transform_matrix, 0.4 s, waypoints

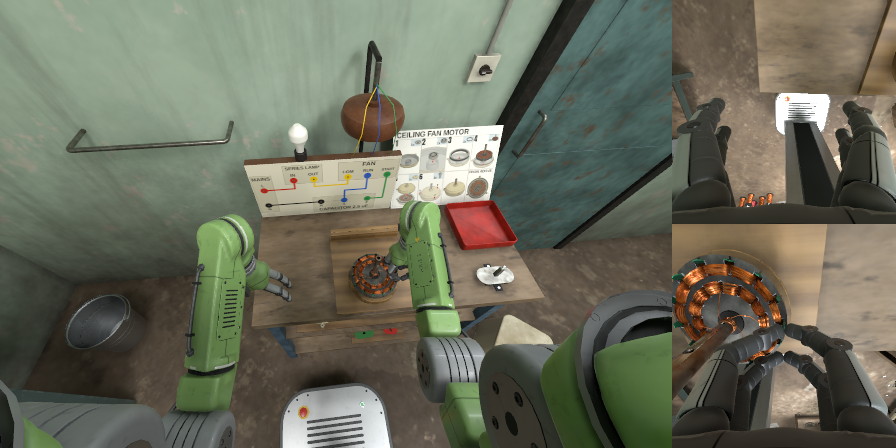R 443 -240 98, -6 1 -100, -2 -100 -1, 1, tips 18 -8 145, 18 9 146, -18 7 146, -18 -9 146. L 381 159 187, 0 0 -100, 0 -100 0, 126, tips 18 74 147, 18 -74 147, -18 -74 147, -18 74 147. Base. Camera 106 -8 829, 59 -6 -80, -11 -99 0
right matrix: 0.998 -0.024 -0.056 0.443 -0.024 -1.000 0.009 -0.240 -0.056 -0.008 -0.998 0.098; gripper: 0.001; thumb: 0.018 -0.008 0.145; index: 0.018 0.009 0.146; middle: -0.018 0.007 0.146; ring: -0.018 -0.009 0.146
left matrix: 1.000 0.000 -0.003 0.381 0.000 -1.000 0.001 0.159 -0.003 -0.001 -1.000 0.187; gripper: 0.126; thumb: 0.018 0.074 0.147; index: 0.018 -0.074 0.147; middle: -0.018 -0.074 0.147; ring: -0.018 0.074 0.147
base: 0.000 0.000 0.000

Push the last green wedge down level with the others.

right matrix: 0.996 -0.024 -0.083 0.443 -0.024 -1.000 0.005 -0.241 -0.083 -0.003 -0.997 0.106; gripper: 0.011; thumb: 0.018 -0.014 0.147; index: 0.018 0.013 0.146; middle: -0.018 0.013 0.146; ring: -0.018 -0.013 0.146
left matrix: 1.000 0.000 -0.003 0.381 0.000 -1.000 0.000 0.159 -0.003 0.000 -1.000 0.187
